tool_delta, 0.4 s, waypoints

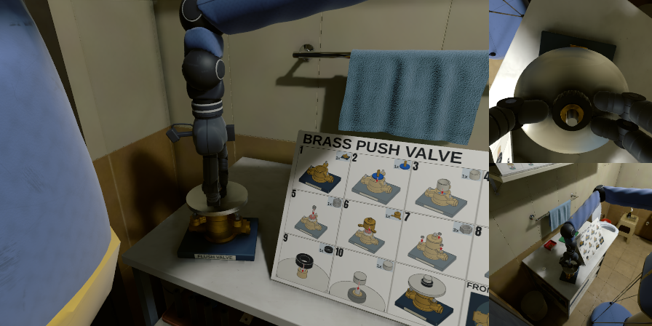R -77 348 605, 1 100 0, -2 0 100, 45, tips 0 -34 158, 15 33 160, -15 33 160. Camera 1276, -2 42 91, 100 4 0

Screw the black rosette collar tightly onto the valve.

R499500500499500424499t500500500i500500500m500500499
